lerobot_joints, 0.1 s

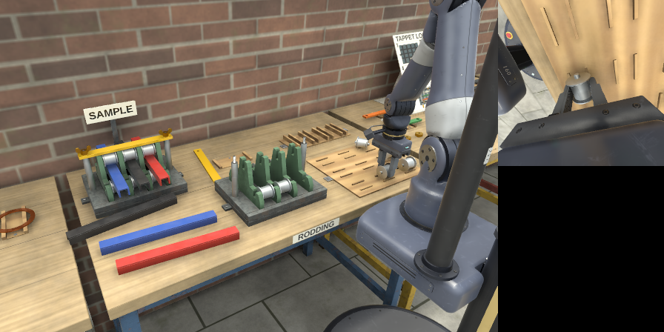R joints 22 24 127 0 29 69, 300 -96 26, 0 0 -100, 100 0 0, 33. Torso joints 484. Base. Camera -373 806 633, 75 -44 -50, -51 -86 0
{"j1.pos": 21.7, "j2.pos": 23.9, "j3.pos": 127.0, "j4.pos": -0.3, "j5.pos": 28.9, "j6.pos": 68.7, "grip.pos": 30, "t1.pos": 484.1, "forward.pos": 0.0, "left.pos": 0.0, "turn_left.pos": 0.0}

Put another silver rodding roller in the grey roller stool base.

{"j1.pos": 19.2, "j2.pos": 19.5, "j3.pos": 126.9, "j4.pos": -0.9, "j5.pos": 33.0, "j6.pos": 71.6, "grip.pos": 1, "t1.pos": 484.3, "forward.pos": 0.0, "left.pos": 0.2, "turn_left.pos": 0.0}
